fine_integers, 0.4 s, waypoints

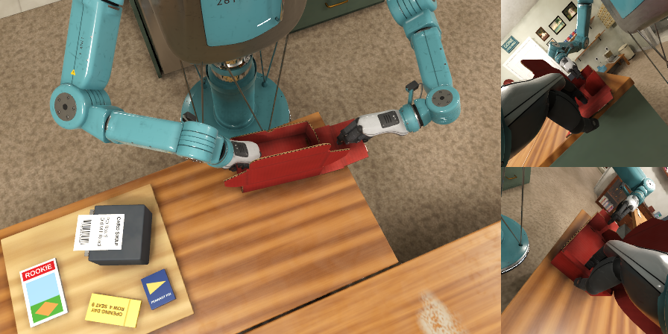R 445 -135 31, -1 -13 -99, 14 98 -13, 0, tips 16 35 124, 17 54 123, 7 45 62. L 482 140 29, -7 -44 -90, 14 89 -44, 24, tips 15 -19 124, 15 -72 125, 6 -44 74. Base. Camera 784 -237 930, -34 13 -93, 37 93 -1
44454,-13544,3143,2133,31271,-2093,0,1573,3509,12385,1661,5422,12306,669,4500,6168,48170,13979,2937,-2430,-30158,7018,2408,1542,-1891,12440,1514,-7246,12508,626,-4351,7449,0,0,0

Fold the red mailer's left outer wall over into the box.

44438,-13582,2450,2116,31318,-2119,0,1681,4920,11946,1762,4807,12097,657,4468,6237,48066,12754,5855,-2463,-30464,5989,2103,1445,-2230,12444,1460,-7245,12498,621,-4352,7462,-9,-6,-1
